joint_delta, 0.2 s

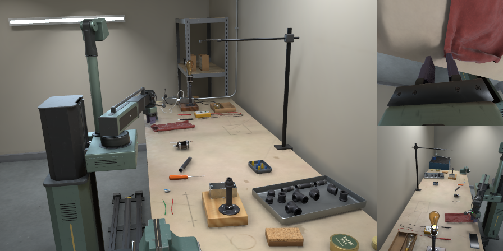R joints -73 126 110 0 -90 43, 231 610 41, 0 0 -100, 51 -86 0, 28. Torso joints 654. Base. Camera 237 -1675 705, 10 95 -30, 99 -12 -3

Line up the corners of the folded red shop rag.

T523 B500500500
